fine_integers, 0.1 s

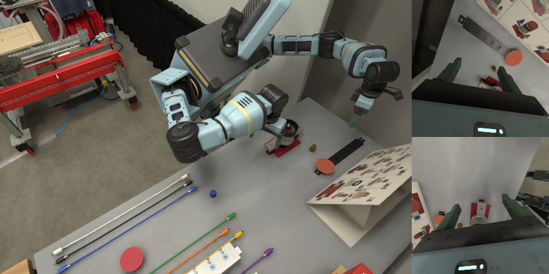R 431 -129 155, 0 0 -100, -98 -18 0, 94. L 623 188 179, 0 1 -100, 18 -98 0, 82. Base. Camera 718 -681 884, -48 43 -77, 70 72 -4
43093,-12941,15487,-24039,20132,-8,9386,62289,18784,17933,-31231,-2883,-62,8223,0,0,0

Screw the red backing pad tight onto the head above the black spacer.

42591,-18124,14635,-24598,19527,12,9386,62284,18781,17972,-31226,-2883,-61,8223,-14,3,-1
